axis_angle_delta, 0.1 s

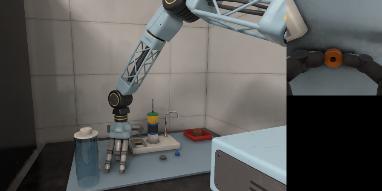R 773 216 15, 0 0 -100, -88 48 0, 26, tips 0 -28 157, 30 118 163, 0 22 159, -30 117 163. Camera -33 414 415, 93 -35 -13, -36 -93 -1

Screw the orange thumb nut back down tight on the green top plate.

position: 0.1 -0.1 0.4; rotation: -0.43 -0.90 -0.09 0.3; gripper: 1.1; thumb: 0.0 0.4 -0.2; index: 0.0 -0.8 0.6; middle: 0.0 -0.6 -0.2; ring: 0.0 -0.8 0.6
